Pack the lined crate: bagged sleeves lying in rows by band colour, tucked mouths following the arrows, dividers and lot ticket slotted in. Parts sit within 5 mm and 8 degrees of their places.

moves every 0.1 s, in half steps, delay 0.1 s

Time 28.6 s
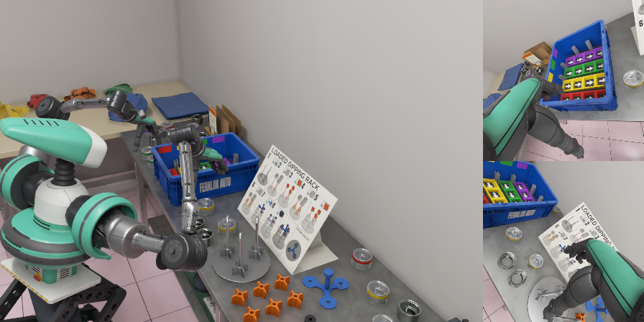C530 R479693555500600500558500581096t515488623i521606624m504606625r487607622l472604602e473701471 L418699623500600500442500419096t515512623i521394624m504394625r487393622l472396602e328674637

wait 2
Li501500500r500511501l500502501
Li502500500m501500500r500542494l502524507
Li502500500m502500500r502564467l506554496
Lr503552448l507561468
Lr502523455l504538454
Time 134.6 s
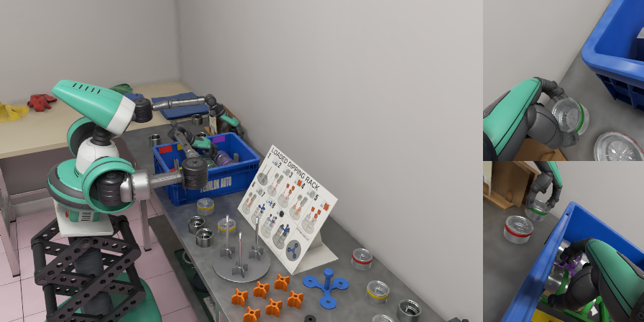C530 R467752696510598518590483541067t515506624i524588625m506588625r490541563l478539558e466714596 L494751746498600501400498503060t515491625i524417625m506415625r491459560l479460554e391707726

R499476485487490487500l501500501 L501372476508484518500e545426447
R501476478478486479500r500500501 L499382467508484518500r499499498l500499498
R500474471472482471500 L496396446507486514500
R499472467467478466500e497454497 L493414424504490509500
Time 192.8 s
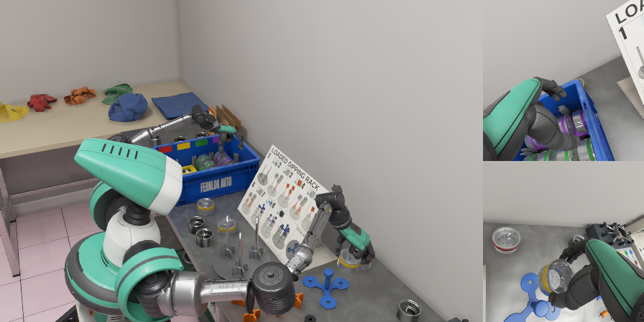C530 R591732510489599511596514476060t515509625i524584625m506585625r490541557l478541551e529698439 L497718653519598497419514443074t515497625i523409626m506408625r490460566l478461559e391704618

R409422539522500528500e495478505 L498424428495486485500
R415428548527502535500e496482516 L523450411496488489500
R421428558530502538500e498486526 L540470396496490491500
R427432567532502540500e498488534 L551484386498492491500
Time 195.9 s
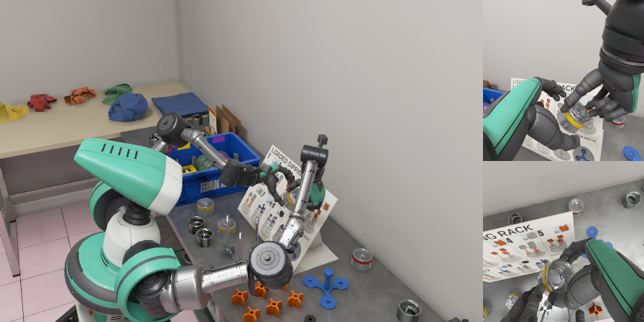C530 R555700538447569548576565491060t515510625i523584625m505585625r490543556l478542551e528692451 L543695537559581504462532413074t515497625i523409626m506408625r490460566l478461559e453664581

hold
L500500500
L507506506
L514514511
L523524516
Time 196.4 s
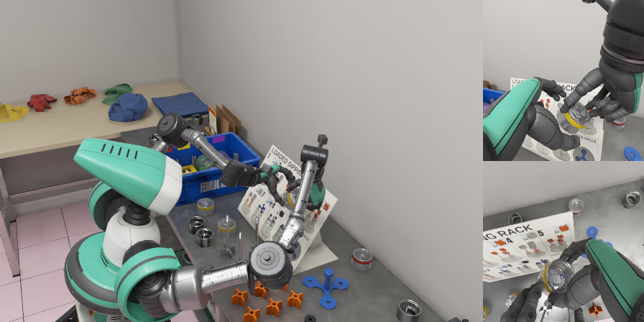C530 R555700538447569548576565491060t515510625i523584625m505585625r490543556l478542551e528692451 L544696538559581504462532413074t515497625i523409626m506408625r490460566l478461559e453665581

L529530515
L524526510
L513516505500500498500t500498500i500502500m500503500
Rt500518498i500490500 Lt500496500i500504500m500505500
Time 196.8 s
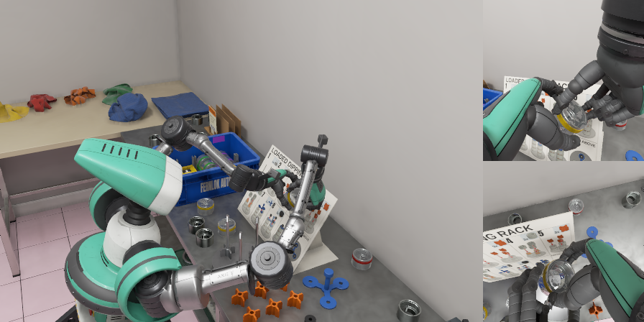C530 R555700538447569548576565491060t515510625i523584625m505585625r490543556l478542551e528692451 L550701541559580504462532413073t515497625i523409626m506409625r490460566l479461559e456668582

Lt500496500m500505500
Lt500496500i500504500m500505500
Lt500496500i500504500m500505500
Lt500500499i500504500m500505500
Lt500501500i500499500m500505500
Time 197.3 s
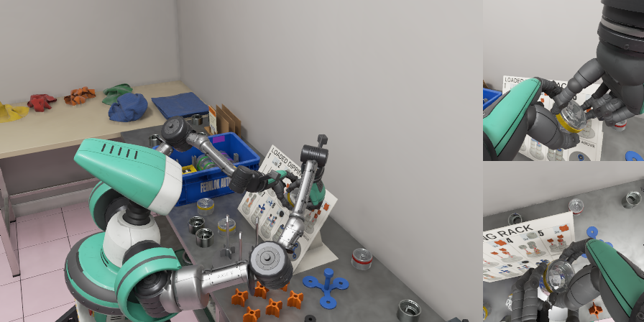C530 R555700538447569548576565491060t514510625i524584626m506585626r490543556l478542551e528692451 L550702541560580504462532413064t515493624i523414626m506415625r490460566l478461559e456668582

Lt500488500i500505500m500505499r500500499l500499499
Lt501473498i499511499m500510498r500500497l501499498
Lt502462493i499517498m500515496l501499497
R498498500t502514499i499492500m501492499 Lr500500497
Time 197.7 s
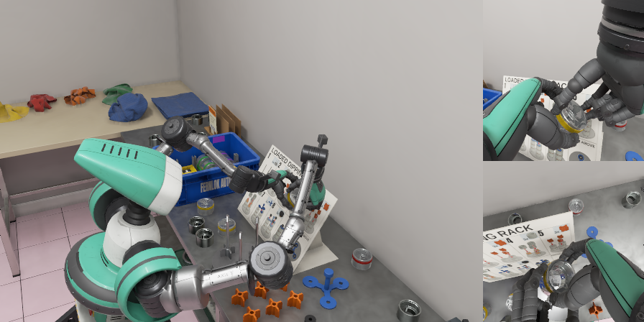C530 R555700538447569549576565491060t513510625i524584626m505586626r490543556l478542551e528692451 L550702541560580504462532413061t515492624i523416626m506417625r490460565l479461558e456668582

Rt500505500i500497500m500497500 Lt503463493i499518498m500518496r500500497l500500498
Rt500499500i500501500m500501500 Ll500500498
Rt500499500i500501500 Lr500500497l500500498
Rt500498500i500502500m500501500
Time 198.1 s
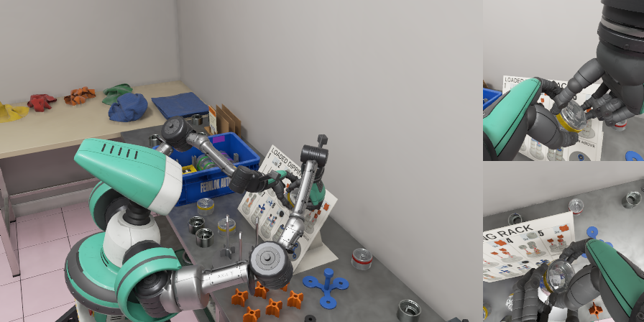C530 R555700538447569549576565491063t514509625i524586626m506587626r490543556l478542551e528692451 L549702541560580504462532413059t514491625i524416625m507417625r491460561l479460555e456668582

Rt500497500i500502500m500502500 Lr499500497l500499498
Rt500497500i500503500m500503500
Ri500502500
Ri500501500 Lt504463492r500499499l500499498
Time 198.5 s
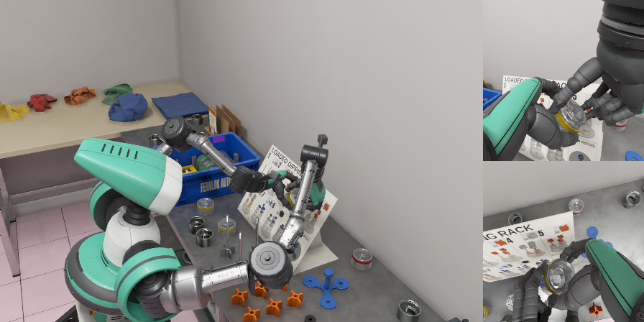C530 R555700538446569549576565491069t514506625i524589626m506590626r490543556l478542551e528692451 L550702541559580504462532413059t514491625i524416625m507417625r490460558l478459553e456668582

R503496495t500498500i500499500m500499500r500498504l500498503
R507492487500496498500t501498500i499500500r500499504
R511492478500490492500t501499500r500498507l501498506 L492496508502502502500m499518496r500499499e488492506
R513496468500480484500l500500504 L481498522505504507500
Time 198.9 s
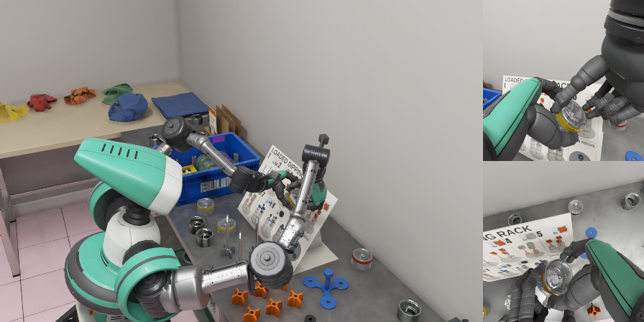C530 R556699537446570548577564493070t514504625i524589626m506590626r490542559l478540553e528691450 L550702541559580504462532413059t515491625i524416625m507417625r490459557l478458551e456668582

R512506458499470477500r500500504l500500502 L463498547507508514500
R508516455500462471500r500500502l500500502 L448498566510514519500r500498499
R506522456499458469500r500500502 L435498586513518524500e421506574
R504522458499456467500 L425500596515518526500e409512573
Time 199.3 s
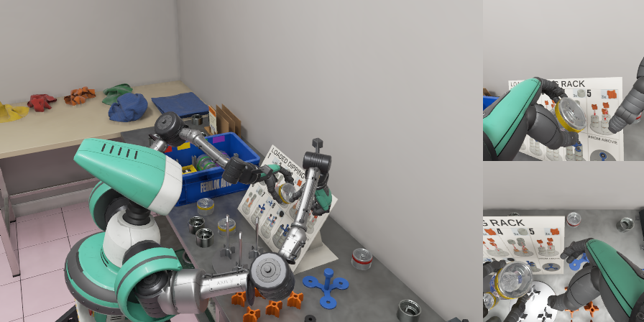C530 R558701528450579536586549511070t515504625i523589626m506590626r490541564l478540557e528693443 L541703552551586505452533418059t515491625i524416625m506417625r490457556l478458551e449668590

R501522461499456467500r500500502l501500501 L420502599513518525500e404522570
R499520467499456467500 L422504599513516525500e403532566
R500516471499456467500l500500501e492512455 L422504599513516524500e403536556
R500516473499456467500l500499501 L422506599511514523500e410554553
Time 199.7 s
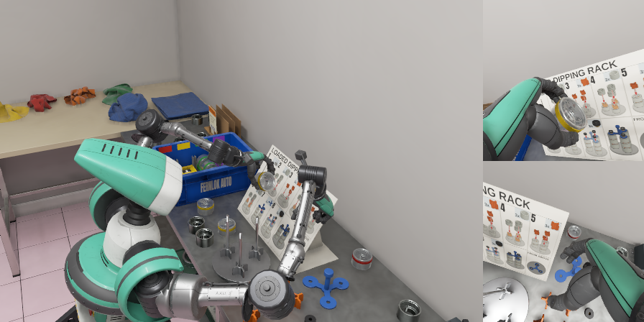C530 R559707519464591519587526542070t515504625i523589626m506590626r490541566l479540559e528698430 L523704576534594509435530430059t515491625i524416625m506417625r490457556l478458551e424675608

R499514477502456466500 L420506599512514521500e415568548
R498514481501456467500 L422508599511514523500e418566536
R495508485499456467500 L422506599512514521500e413558523
R494508488499456467500 L422508597512514521500e417556514
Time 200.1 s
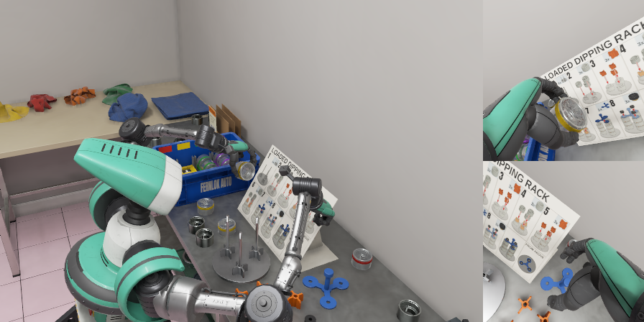C530 R560710515480597511575508565070t515504625i523589626m506590626r490541566l479539560e526701424 L509706594522597513425525438059t515491625i524416625m506417625r490457556l478458551e411685616

R494506492499458469500 L420510597512514521500e424562509
R495504495500462471500 L422510599512514521500e434562503
R497500497501472478500 L422510599512514521500
R497502497501480486500 L423512595512514521500
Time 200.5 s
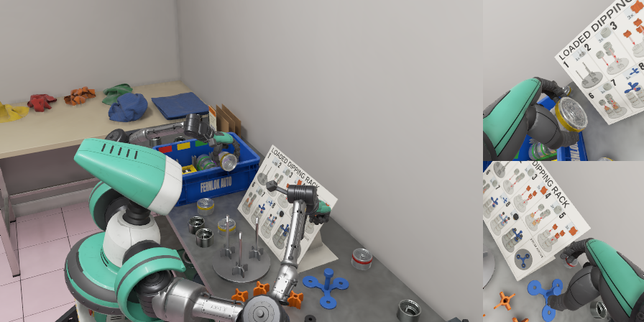C530 R559712513501600508552493585070t515504625i523589626m506590626r490541566l479539560e524704418 L490709618508598520415517449059t516491625i524416625m506417625r490457556l478458551e391701618

R498500500499490494500 L429512586512512519500
L438510574511512517500
R498500498500500500500 L457504554508508512500
R498498498 L474502533504504509500
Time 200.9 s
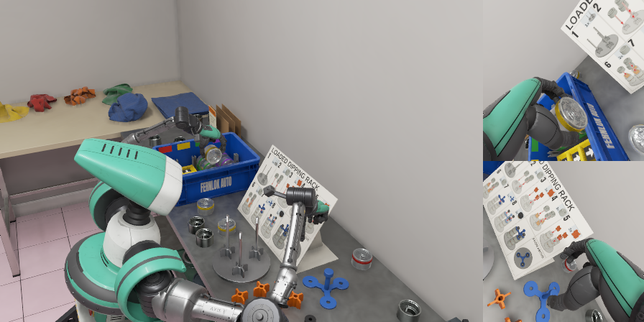C530 R559712514504600507548492587070t515504625i523589626m506590626r490541566l479539560e524705418 L478712633499597526410511457059t516491625i524416625m506417625r490457556l478458551e384708616

L489498514503502505500
hold
hold
hold
hold
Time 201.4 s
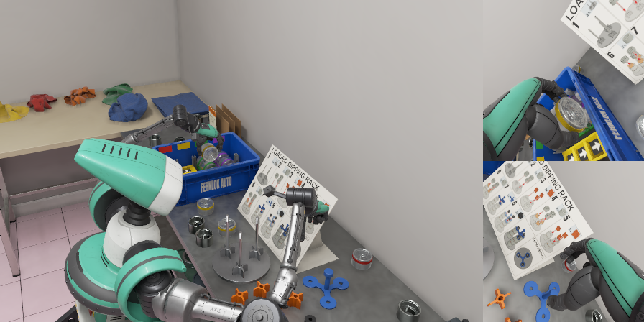C530 R559712513504600508548491587070t515504625i523589626m506590626r490541566l479539560e524705418 L476712637497596527409509458059t516491625i524416625m506417625r490457556l478458551e382710616

hold
L501496496
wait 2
Lt501464493
hold
L498494498
R500496500 L498492498
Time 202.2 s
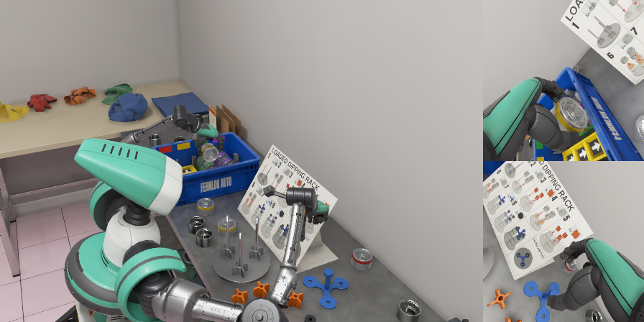C530 R559712513504600508548491587070t515504625i523589626m506590626r490541566l479539560e524705418 L476712636497596527409509458059t516491625i524416625m506417625r490457556l478458551e382710616

Re505510505 Le509510504
R498496498e510520509 Le515522507
Re514530511 L500498500e521530509
Re515528514 Le522528509
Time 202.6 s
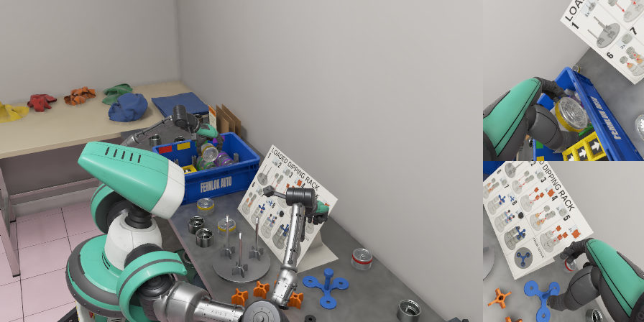C530 R559712513504600508548492587070t515504625i523589626m506590626r490541566l479539560e525707418 L476712636497596527409509459059t515491625i524416625m506417625r490457556l478458551e384712617

R498498500e515526516 Le522528509
R498498500e513522513 L498496498e521524509
R500498498e508516510 Le513516505
hold
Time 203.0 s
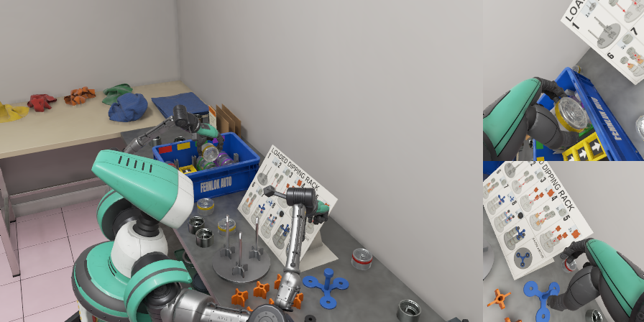C530 R559712513504600508548491587070t515504625i523589626m506590626r490541566l479539560e528712421 L476712636497596527409509459059t515491625i524416625m506417625r490457556l478458551e388718618

hold
hold
R498502500
hold
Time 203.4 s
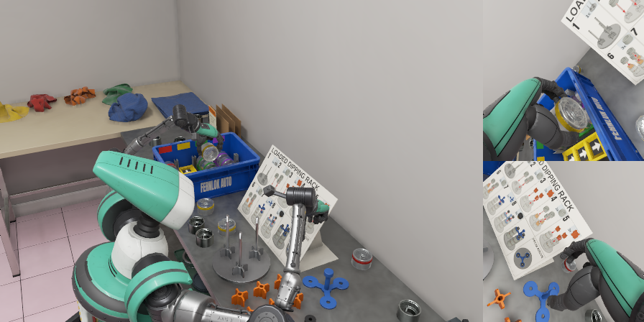C530 R559711513504600508548491587070t515504625i523589626m506590626r490541566l479539560e529713422 L476712636497596527409509458059t515491625i524416625m506417625r490457556l478458551e389718619

R502502500t500498500i500502500m501502500 L500498500
R510506502 L494504507
R521514505 L487510520
R542528512 L478526542
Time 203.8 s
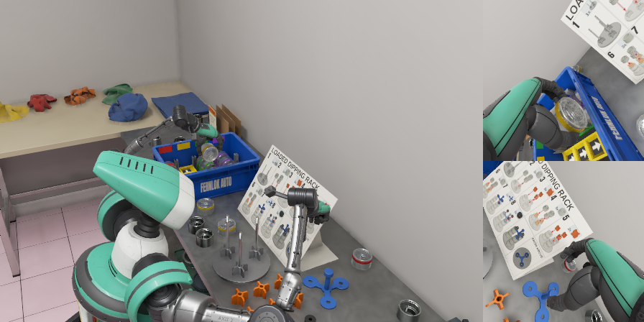C530 R561713514504600508548491587073t514503625i523591626m506591626r490541566l479539560e529713422 L476713637497596527409509458059t515491625i524416625m506417625r490457556l478458551e388719618

R565542519 L467538562
R586556528 L454550582
R596562537 L446554592
R598564545 L441558597
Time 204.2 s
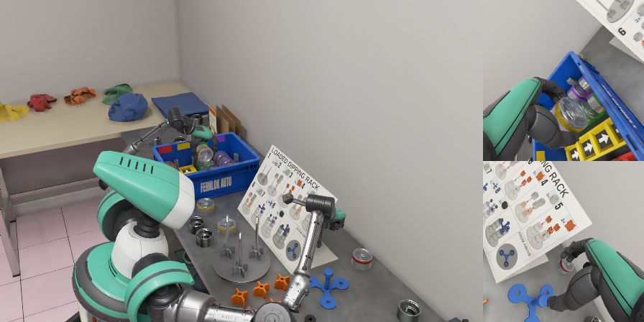C530 R575722518503600508548492588074t514503625i523591626m507591626r490541566l479539560e531717427 L468722652497596527409509458059t515491625i524416625m506417625r490457556l478458551e382725616

R597566551e517512568 L439558595
R594566556e515510579 L437558594
R591564560e510508591 L438558590500498500500
R585564561 L445556580
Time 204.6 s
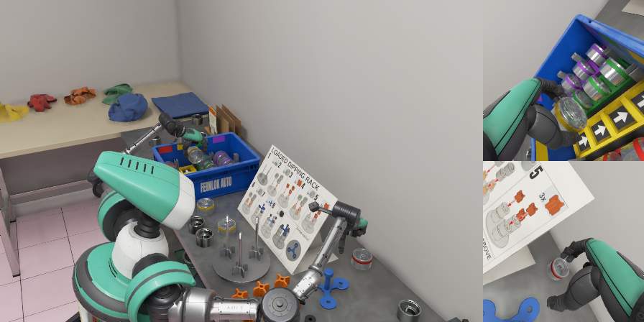C530 R598737530503600508548492588074t514503625i523591626m507591626r490541566l479539560e535720446 L455736674497596526410509458059t515491625i524416625m506417625r490457556l478458551e374733612

R577562557 L455556563
R561554545 L470544542502500500500t501464492e494516492
R544542533498500498500 L482532525
R525524518 L494514509
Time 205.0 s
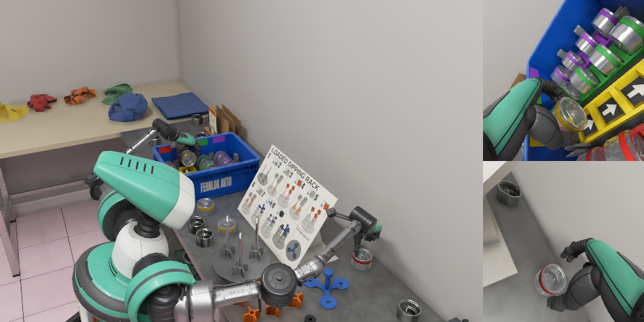C530 R611748539503600508548492587074t514503625i523591626m507591626r490541566l479539560e534721463 L448746685497596526410509458059t515491625i524416625m506417625r490457556l478458551e373734610

R511510507
hold
hold
hold
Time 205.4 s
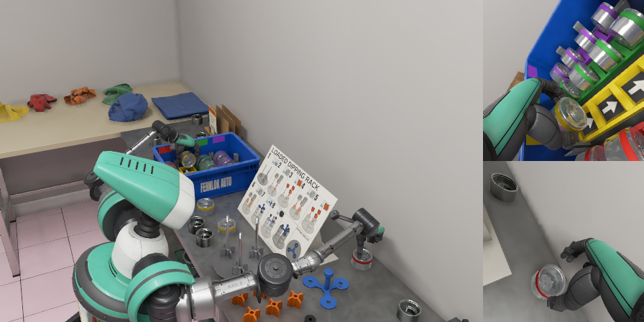C530 R613751541504600507548492587074t514503625i523591626m507591626r490541566l479539560e532720472 L448747685497596527410509458059t515491625i524416625m506417625r490457556l478458551e372735610

hold
R500508500 L498506502
R500522500 L495516503
R500536500 L495528505
